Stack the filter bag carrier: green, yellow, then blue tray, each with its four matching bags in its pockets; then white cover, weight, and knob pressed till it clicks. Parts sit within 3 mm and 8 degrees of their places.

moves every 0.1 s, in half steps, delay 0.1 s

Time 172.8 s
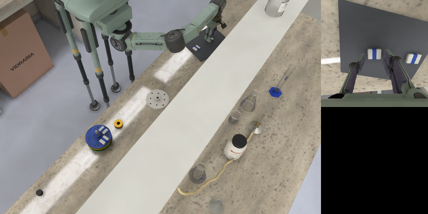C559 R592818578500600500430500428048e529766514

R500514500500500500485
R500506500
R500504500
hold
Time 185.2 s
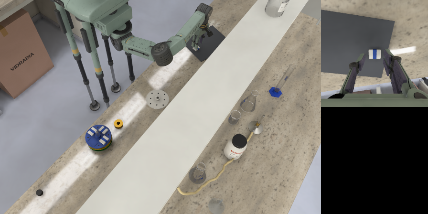C559 R569813558500600500425500434049e511765490

R496538501
R500534500
R500524500
R500514500500500500485
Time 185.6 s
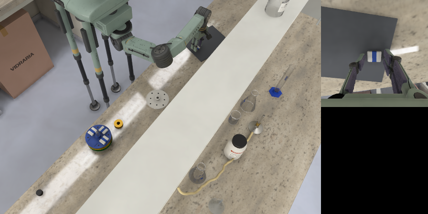C559 R569820558500600500425500434048e511767489

hold
R500504500
hold
hold
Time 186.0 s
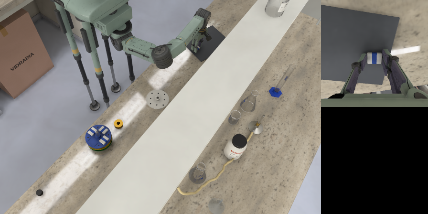C559 R569821558500600500425500434040e511768489

hold
hold
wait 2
R500486500
R500466500
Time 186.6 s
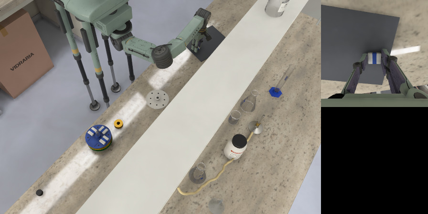C559 R569822558500600500425500434035e511768489

R500434500
R500408500500502500500
R500394500500504500500e491458518
R498392498500506500500e492458520
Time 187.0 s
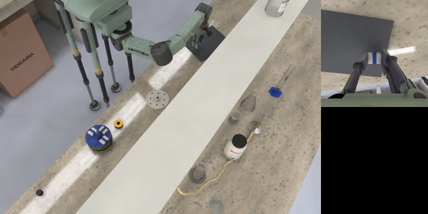C559 R569810558500600500425500434035e510763491

R492404491500508500500e487460515
R484418483500510500500e479464506
R474440470500510500500
R465456458500512500500
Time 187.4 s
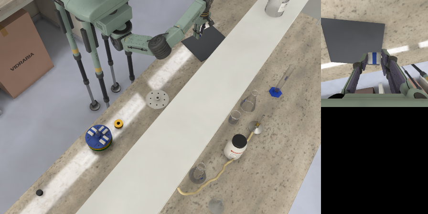C559 R567790556500600500422500438035e507755493

R452474442498514500500
R440486430498516500500
R432494419500518500500
R426498412500520502500e411516440
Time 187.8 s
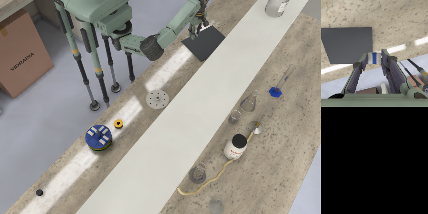C559 R558783545501600500416500446035e496752487

R424502411500520502500e410522444
R424502411500520502500e405522451
R421500409500522502500e400522458
R424500411500522502500e401526464
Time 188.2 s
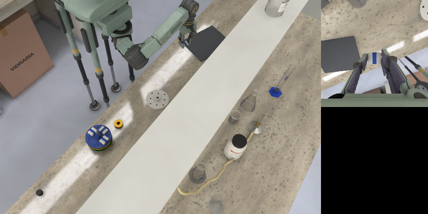C559 R543783527501600500409501458035e477755475

R426502412498520502500e405528471
R424502411498520502500e391512484
R424500411500520502500e381502496
R424498411500522500500e385504504
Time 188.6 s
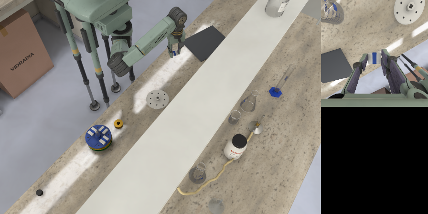C559 R527783509500600500404500472035e456760469

R421500409500522500500e385502516
R424502411498520502500e393498525
R424500413498520502500e399488536
R424500411498520502500e409496534
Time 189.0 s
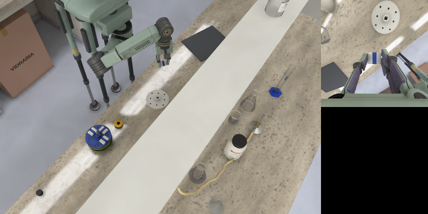C559 R512783491501600500401501487035e432761471

R426500412500520500500e419496536
R424500411500522500500e426496539
R424498413498522500500
R422500411498522502500
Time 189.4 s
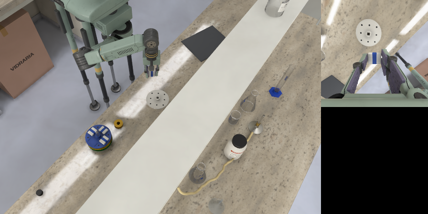C559 R496783473501600501400501501035e414760479

R426500412498520502500e459508522
R426500410498520500500e464504523
R426500412498520500500e471504520
R426502412500520500500e478504514
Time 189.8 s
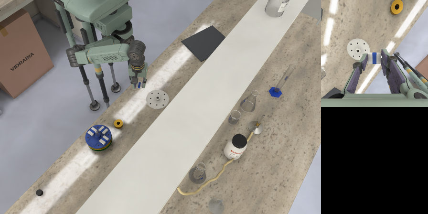C559 R480783454500600500401500516035e404762484

R425500408500520500500e485496515
R424500411498522500500
R424500411498522502500
R425500408498522502500
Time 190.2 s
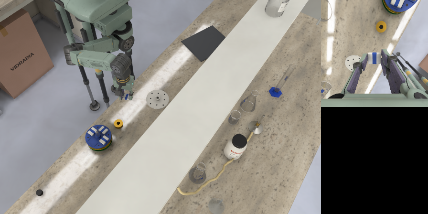C559 R465783437501600501405500530035e401762487

R428500410498520500500
R426500412498520500500
R426500410498520500500
R428500410496520503500
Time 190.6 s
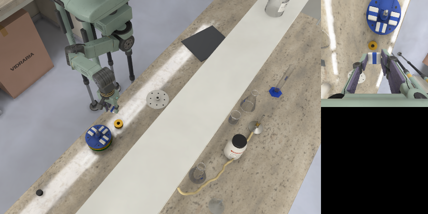C559 R449783418501600501410500544035e403762485

R432502413496516503500
R436506419498514502500
R446516429498510500500
R456528441496508501500
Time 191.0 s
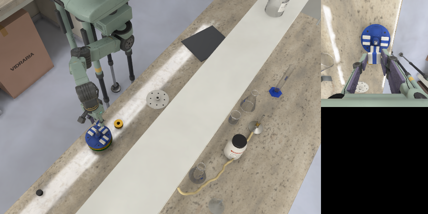C559 R434784401501600501416500555035e412762479

R467542453
R477554464498504502500
R487562476
R493562485
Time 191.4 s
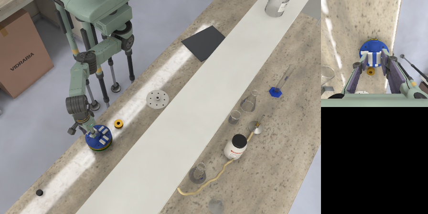C559 R426791392500600500419500559035e418765474

R497542494
R500526498
R502512500
R502506500
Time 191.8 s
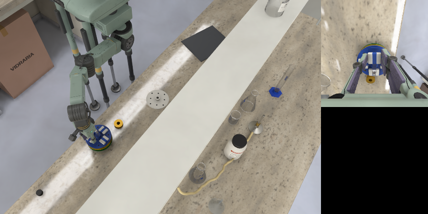C559 R424801390500600500419500559035e414770474

hold
R500502500
hold
hold
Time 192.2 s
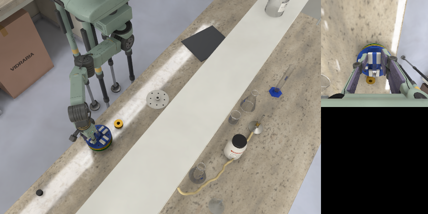C559 R425802390500600500419500559035e413771474

R500514500
R500528500500502500500
R500534500
R500526500
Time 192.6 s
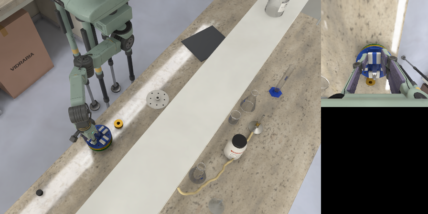C559 R425805390500600500419500559035e412772474

R500518502
R500512500500500500513
hold
hold
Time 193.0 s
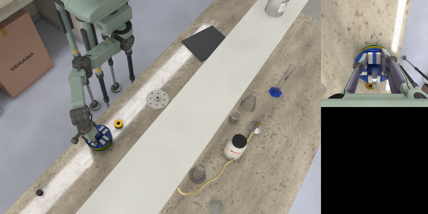C559 R425809390500600500420500560036e410774475

hold
hold
hold
R500486500
R500468502
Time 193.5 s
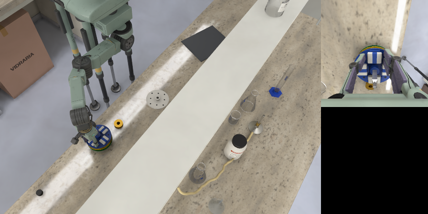C559 R425809390500600500420500560049e410774475

R505446505
R510434510500496500497
R522436518500492500500
R532448530500488500500
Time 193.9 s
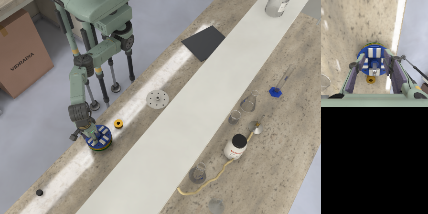C559 R426800391500600500419500559047e413769475

R547464542500480500500
R557476552500472500500
R571486564502466500500
R581494572502462500500
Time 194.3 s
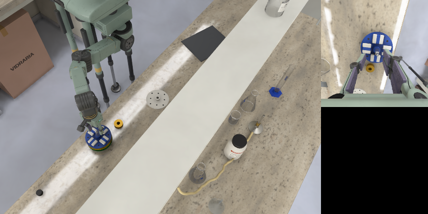C559 R434791399500600499412500547045e410765478

R586500577502460500500e472490524
R586502575502458498500e479488520
R586500575502458498500
R586500577502458498500
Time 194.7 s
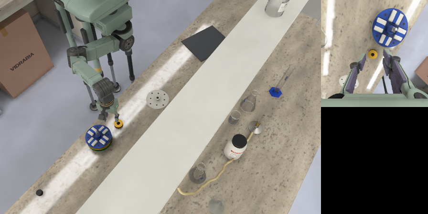C559 R451790414499600499402499522045e404763483

R586500577502458500500
R588502577502458500500
R588502577502458498500
R586502575502458498500
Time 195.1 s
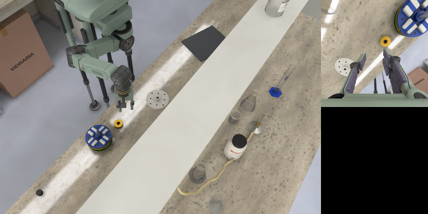C559 R469790429499600499400499492045e404763483

R586504577502458500500
R586508577502458500500
R581514572502462500500
R571520564502466498500
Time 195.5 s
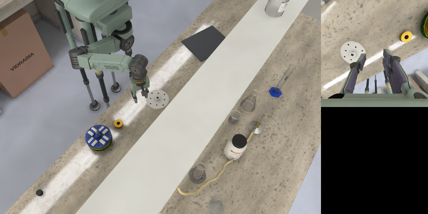C559 R486791445499600499407499463045e409762480

R564530557502468498500
R554536547502474500500
R546544538502480500500
R536550530500486500500
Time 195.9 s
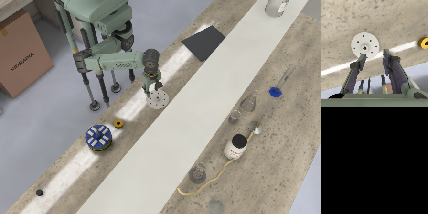C559 R499797457500600500417500444045e415764476

R525552522500492498500
R513550514
R507536505502498498500
R502524502
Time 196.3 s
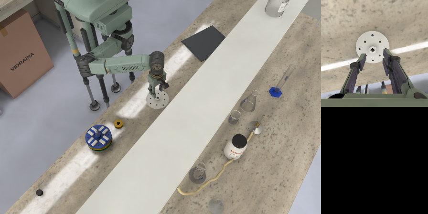C559 R505807462500600500421500438045e418768473

R500512500500500500500
R500506500
hold
R500500500
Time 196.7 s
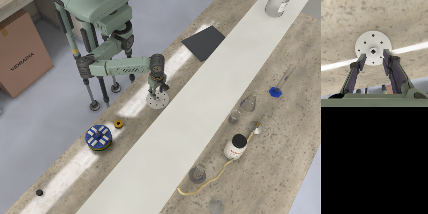C559 R505810462500600500422500438045e417769473

hold
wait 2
R502520502
R505542503e500524492
R505552503500498500500e498532490
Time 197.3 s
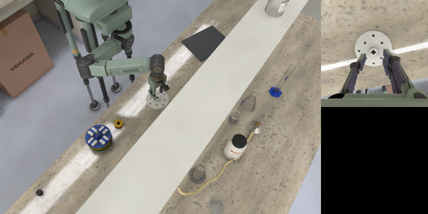C559 R505813462500600500421500438045e417770473

R502544502500498500477
R500530502
R500518500
R500508500
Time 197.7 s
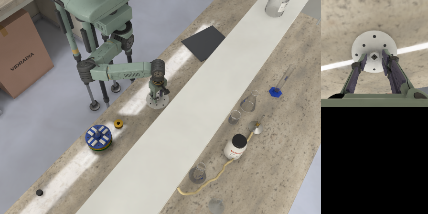C559 R506821463500600500422500437037e417775471

R500504500
hold
hold
R500488500500500500495
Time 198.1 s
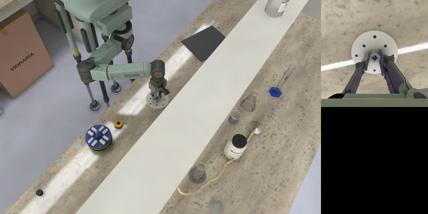C559 R506822463500600500422500437027e417775471

R500470500
R500446498500498500500
R497430494500494500500
R492424489500486500500
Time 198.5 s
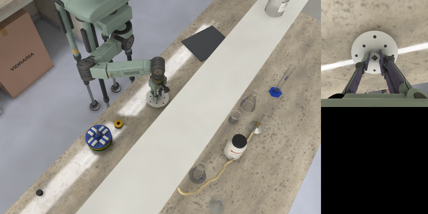C559 R506814462500600500423500437026e417773472

R487428484500480500500
R481436475500476500500
R476444470500474500500
R470450461500472500500e490476514
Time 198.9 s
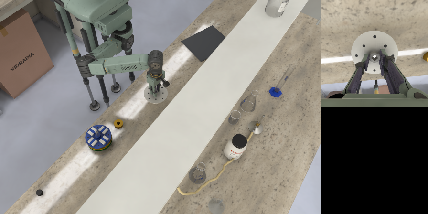C559 R503800458501600500432500426026e418768473

R465454454500470500500e489470518
R459462447500470502500e490484512
R457472443500468500500e488488512
R450478432498464500500e487484515
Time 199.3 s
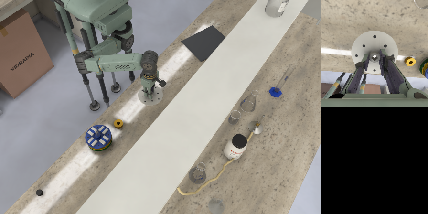C559 R495791449500600501449501414026e416764476

R443482425498462500500e487494509
R440490422498460500500e492508500
R439498416500456500500e493498505
R434500413498454500500e495496505
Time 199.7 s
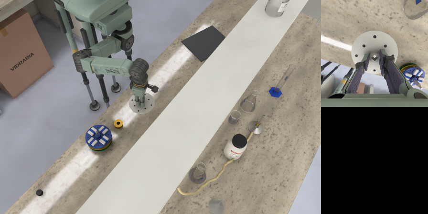C559 R484788434501600501474501403026e414764477

R432498411498454500500
R434500413498458500500
R436502412498460502500
R445502425498472502500
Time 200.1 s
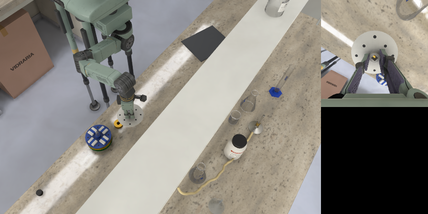C559 R470788416501600501505501400026e414764476

R456500439498484500500
R470500459
R483500475
R493500487
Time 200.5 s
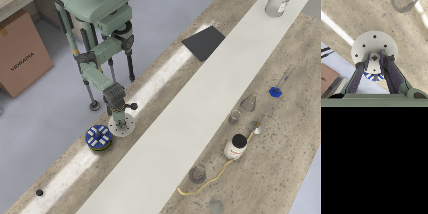C559 R462788404501600501516501401026e418765474

R497500494
hold
hold
hold
hold
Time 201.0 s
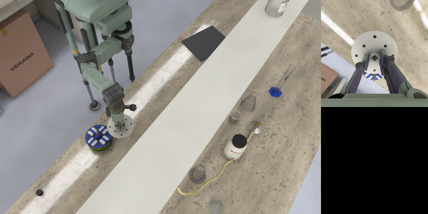C559 R461788403500600500515500401026e419765474

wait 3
R475498495
R448498492
R422500488
R414500488
R410500487
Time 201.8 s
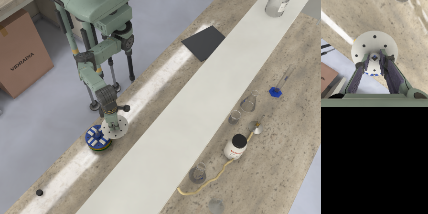C559 R452788402501600500515500401026e416765475

R410500487
R424508488
R448516492
R475522497
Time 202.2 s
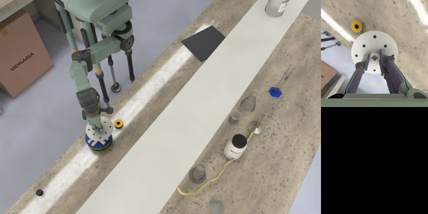C559 R434789399501600500515500401026e411766478

R489524498
R498526500
R500528500
R500528500e487506507
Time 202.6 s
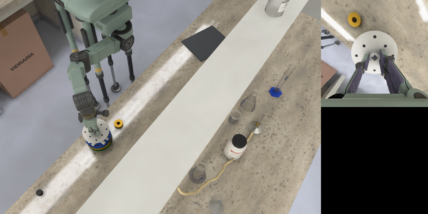C559 R431794399500600500515500401026e408768478

R500530500e487500509
R500536500e485504507
R500538498
R500532498
